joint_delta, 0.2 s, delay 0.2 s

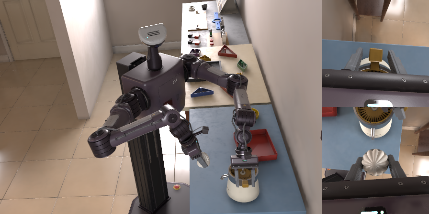R joints 101 68 -86 129 -74 5 -72, 440 -177 219, 29 31 -91, 72 -69 0, 53. L joints 84 2 -83 59 -65 -9 -91, 617 -126 133, 27 -37 -89, -81 -59 0, 54. Torso joints 702. Base. Camera 1225 -1192 1348, -59 60 -54, 76 64 -11

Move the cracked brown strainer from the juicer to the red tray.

R500500500500500500500490 L501499501499498501501460 B500500500
